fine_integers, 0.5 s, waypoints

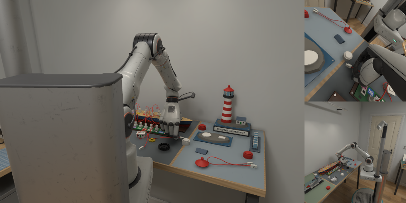R 560 -193 7, 7 -7 -100, -99 12 -7, 0, tips 24 59 155, 26 74 158, 9 63 90, -14 59 81, -31 59 73. Base. Camera -491 -192 534, 95 11 -29, 11 -99 -2
56012,-19335,696,-20750,23480,-1496,0,2411,5928,15502,2638,7424,15761,933,6254,9025,-1433,5871,8076,-3093,5882,7278,0,0,0

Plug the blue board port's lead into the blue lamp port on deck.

57010,-18148,855,-19675,21398,-4086,0,2792,8183,14141,3169,5170,14197,933,6372,8888,-1433,6155,7925,-3030,5869,7231,24,54,0
